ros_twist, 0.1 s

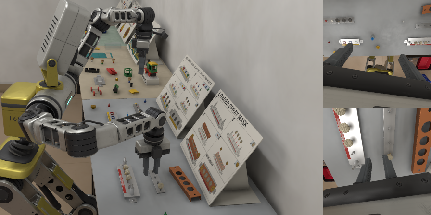R 448 -224 78, 0 0 -100, 90 43 0, 27. L 380 137 338, 0 0 -100, 0 -100 0, 110. Base. Camera 451 -1409 864, 1 91 -41, 100 2 7

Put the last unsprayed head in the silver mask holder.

right_twist: {linear: {x: 0.094, y: -0.016, z: -0.001}, angular: {x: 0.05, y: 0.00, z: -1.69}}
right_gripper: {position: 0.027}
left_twist: {linear: {x: 0.000, y: 0.000, z: 0.000}, angular: {x: 0.00, y: 0.00, z: 0.00}}
left_gripper: {position: 0.110}
cmd_vel: {linear: {x: 0.000, y: 0.000}, angular: {z: 0.00}}
